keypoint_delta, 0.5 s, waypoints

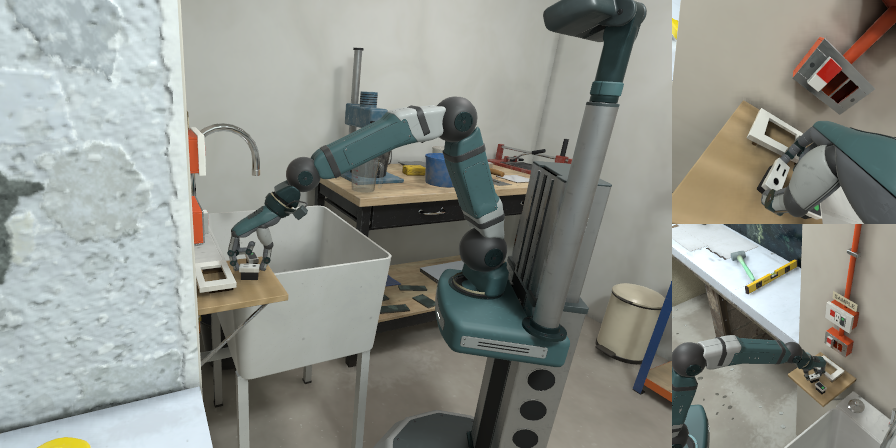R -170 405 850, 0 100 -4, -99 -1 -13, 26, tips 15 18 124, 15 75 126, 6 43 72. Base. Camera 437, 2 33 94, 100 -6 0

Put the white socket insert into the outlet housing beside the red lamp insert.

R526508463441489588465489552t500502500i500498500m500500500 B500500500
